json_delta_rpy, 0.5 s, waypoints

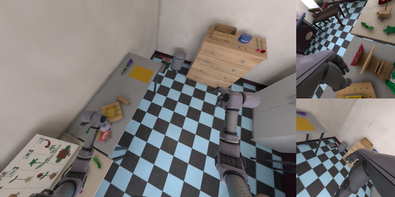R 592 -425 1120, 0 0 -100, 100 0 0, 96, tips 15 -12 123, 26 105 124, 5 106 125, -16 106 122, -40 102 103. L 337 370 937, 34 27 -90, 61 67 42, 17, tips 15 -31 124, 22 -63 125, 5 -63 125, -11 -40 66, -27 -38 59. Base. Camera 222 8 1748, 44 6 -90, 13 -99 0

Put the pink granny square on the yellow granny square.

{"right": {"position": {"x": 0.0, "y": 0.7, "z": -0.2}}, "left": {"position": {"x": -73.6, "y": 11.7, "z": -2.6}, "rotation": {"roll": -16.1, "pitch": 18.8, "yaw": 21.4}, "thumb": {"thumb_x": -0.1, "thumb_y": -0.1, "thumb_z": 0.0}, "index": {"index_x": -0.1, "index_y": -0.5, "index_z": 0.0}, "ring": {"ring_x": -0.2, "ring_y": -0.4, "ring_z": 0.3}, "little": {"little_x": -0.1, "little_y": -0.3, "little_z": -0.1}}, "base": {"forward": 0.1, "left": -0.1, "turn_left": 0.0}}
